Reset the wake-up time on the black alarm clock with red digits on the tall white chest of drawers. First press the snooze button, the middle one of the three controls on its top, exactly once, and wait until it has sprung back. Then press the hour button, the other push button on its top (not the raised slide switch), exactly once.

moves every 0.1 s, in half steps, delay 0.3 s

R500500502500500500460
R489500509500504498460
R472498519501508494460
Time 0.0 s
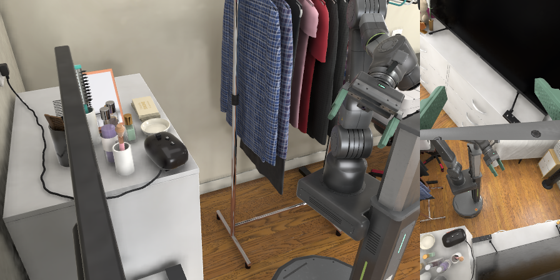C532 R578603418446546429416462539110e624573549

R448498533501516488460
R424500548502524484460
R411500557502528480460
R407500559502530480460
R408502557502530480460
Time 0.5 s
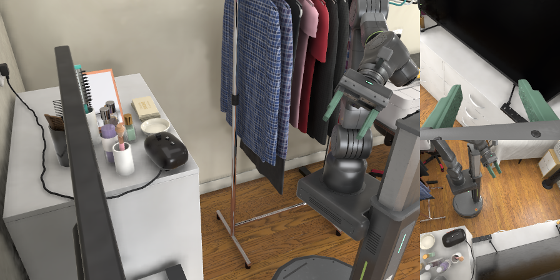C532 R567603424442551436418468548062e628573549

R410504557502530480500
R407504559502530480500
R408504557502530480500
R408506557502530480500
R408508557502530480500
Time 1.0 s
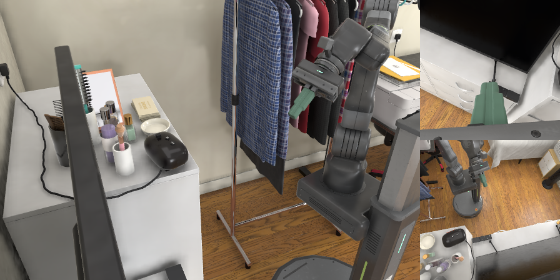C532 R545604438439562451428481567000e633572543

R408510557504530480500
R406512556504530480500
R406516554502530480500
R408520553502530482500
R408522551504530482500
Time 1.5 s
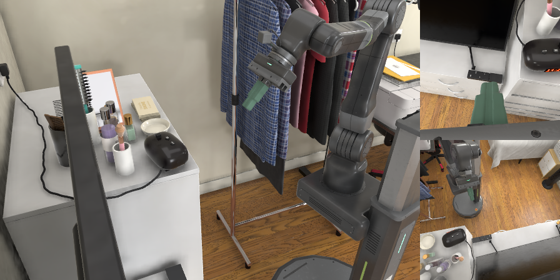C532 R519606453441575469446492584000e629570528

R410526551502530480500
R415530545502528480500
R424532538502526484500
R441530530501520488500
R460524520501514490500
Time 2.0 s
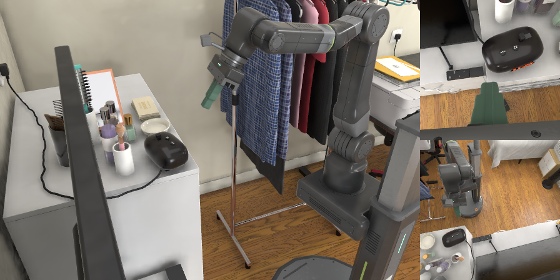C532 R494613467451586486471499596000e610571513

R479514512503508494500
R493504505
hold
hold
hold
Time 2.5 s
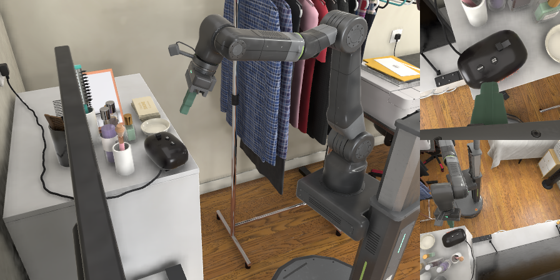C532 R481619473458591494485500599000e593575505

hold
hold
R504498502
hold
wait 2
R490508503
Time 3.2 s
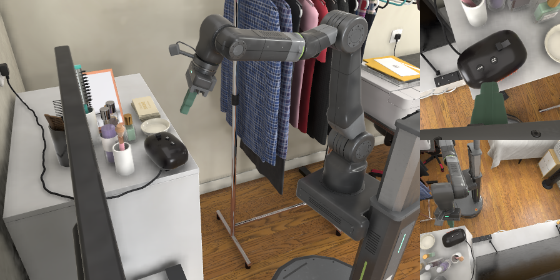C532 R481619473458591494485500599000e593575505

R478520502
R466532498
R460538498
R462540498
R466538498
R476534499
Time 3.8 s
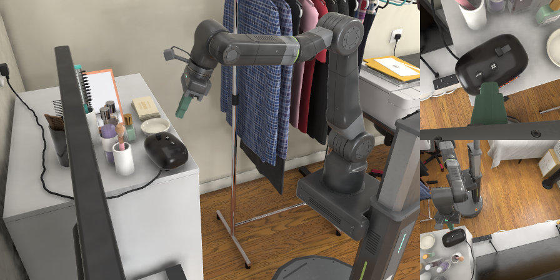C532 R477623472458591494485500599000e589577504

R482530500
R490524501
R496518502
R502516502
R502516502
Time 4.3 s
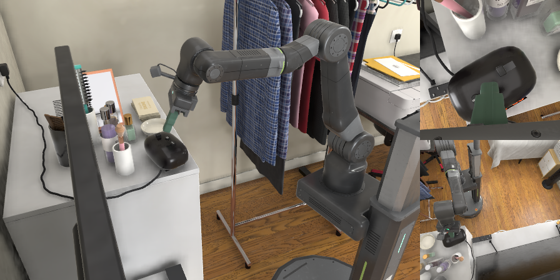C532 R468634472458591494485500599000e581580501

R502514502
R502514502
R502518502
R502522500
hold
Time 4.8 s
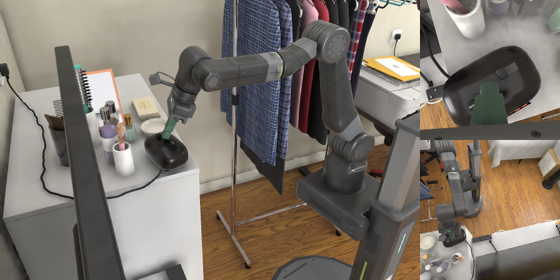C532 R467639472458590494485500599000e581580501

R502520502
hold
hold
R502502502
R502484500
R506478497
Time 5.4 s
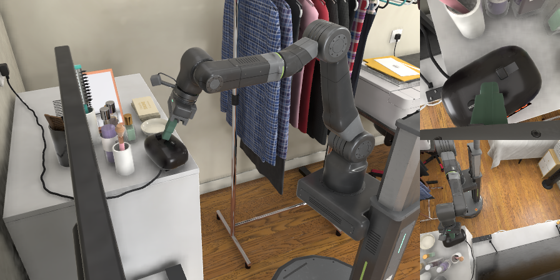C532 R467639472457590494485500599000e581580501

R511474493
R516482486
R516492482
R514502483
R511508489
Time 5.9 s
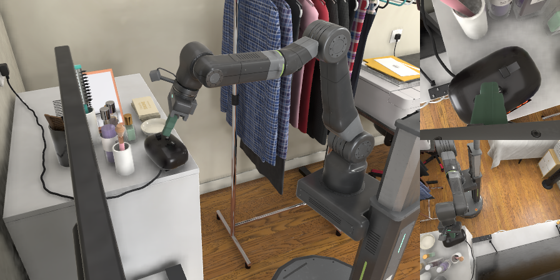C532 R468635470458591494485500599000e581580501

R507506495
hold
hold
R502508502
R502516502
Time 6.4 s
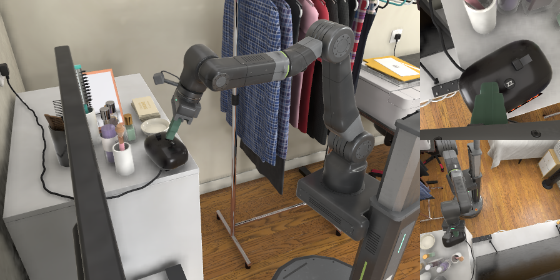C532 R471636466458591494485499599000e583580500

R502518502
R502518502
R502518502
R502522502
R502520502
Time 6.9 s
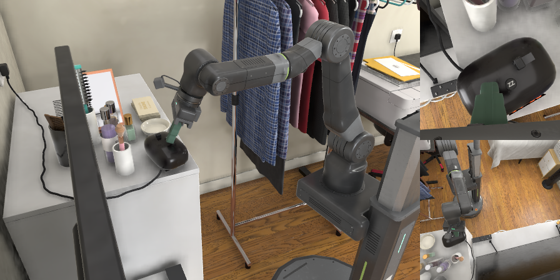C532 R471639466458591494485500599000e583580500

hold
hold
R500502502
R502482502
R506466505
R510456505
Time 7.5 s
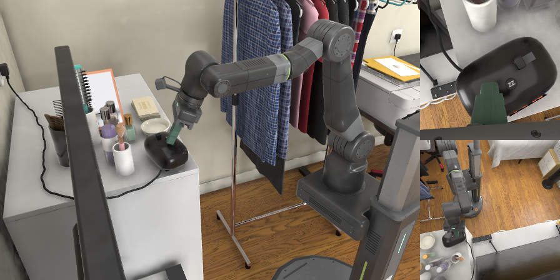C532 R471639466457590494485500599000e583580500

R510470505
hold
hold
hold
R513478505498500500540
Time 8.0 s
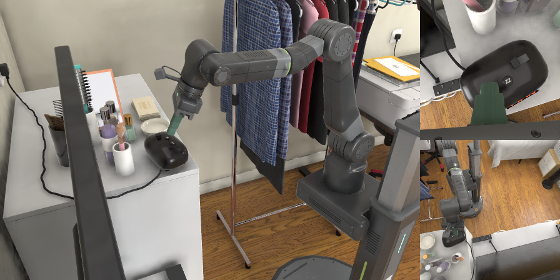C532 R472632467458591494485500599000e584579500

R527456509498500500540
R543440513500500502540
R551438513500500500540
R557442516500502500540
R557450516500500500540
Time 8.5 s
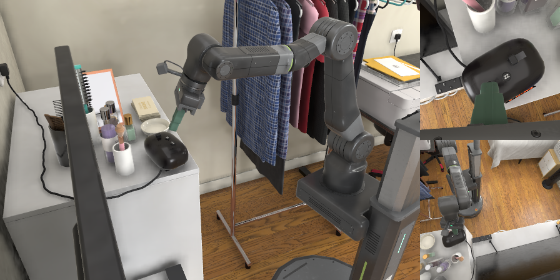C532 R474628467458591493485500599000e586578501

R549464513500500500540
R533476512500500500540
R515488508500500498526
hold
R500500502500500500500
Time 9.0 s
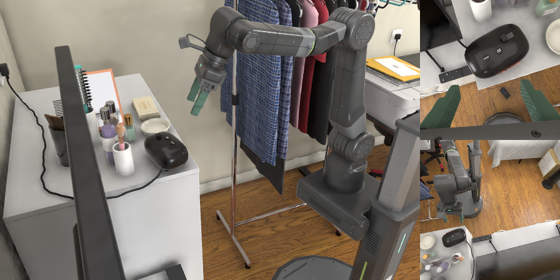C532 R488613471457590493485500599083e599573507

hold
R504498502
hold
hold
hold
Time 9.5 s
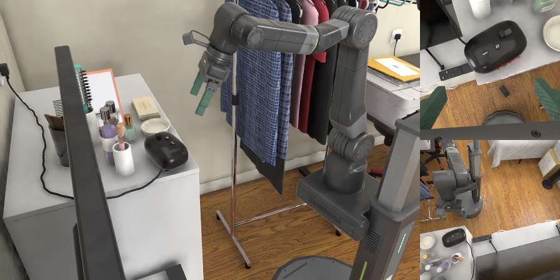C532 R490612471458591494485500599109e600573508

hold
hold
hold
hold
hold
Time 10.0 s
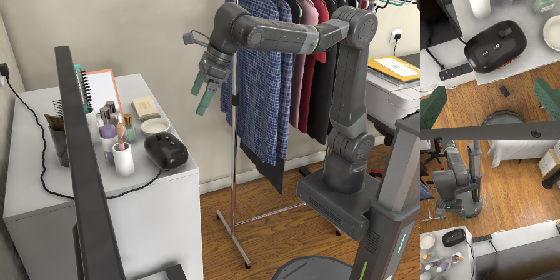C532 R490612471458591494485500599109e600573508

hold
hold
hold
hold
hold
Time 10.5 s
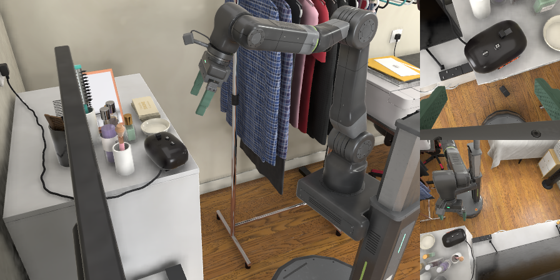C532 R490612471458591494485500599109e600573508

done
